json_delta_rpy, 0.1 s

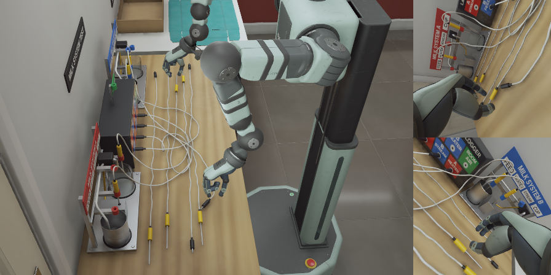R 458 -281 84, -1 -2 -100, 100 -4 -1, 21, tips 12 22 104, 20 56 105, 5 56 105, -8 34 55. L 350 317 74, 0 33 -94, -100 -1 -1, 12, tips 13 -22 104, 13 -57 106, 5 -37 63, -8 -34 56. Base. Camera 437 1113 1039, -6 -73 -68, -100 7 1

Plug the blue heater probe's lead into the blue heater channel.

{"right": {"position": {"x": 0.1, "y": -0.3, "z": -0.1}}, "left": {"position": {"x": 0.7, "y": -1.5, "z": -2.6}, "rotation": {"roll": 0.0, "pitch": 0.0, "yaw": -2.0}, "grip": 0.14}}
